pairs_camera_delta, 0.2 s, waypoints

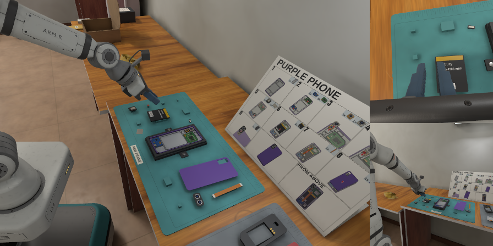R -104 -84 782, 54 45 71, 38 62 -68, 17. Base. Camera 513, 6 -75 -66

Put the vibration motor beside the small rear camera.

position x=-23 y=-8 z=+18 rotation rx=+0.4 ry=+1.1 rz=+0.2 | base forward=+0 left=+0 turn_left=+0.0
